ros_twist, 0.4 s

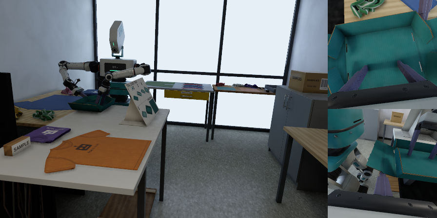R 279 -190 7, -1 81 -59, 100 1 0, 0. L 471 -35 20, 0 -35 -94, -100 1 0, 110. Base. Camera 2278 708 480, -96 -11 -24, -12 99 4

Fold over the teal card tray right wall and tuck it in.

right_twist: {linear: {x: 0.012, y: 0.017, z: 0.041}, angular: {x: -0.30, y: 0.00, z: -0.01}}
right_gripper: {position: 0.000}
left_twist: {linear: {x: 0.000, y: 0.000, z: 0.000}, angular: {x: 0.00, y: 0.00, z: 0.00}}
left_gripper: {position: 0.110}
cmd_vel: {linear: {x: 0.000, y: 0.000}, angular: {z: 0.000}}
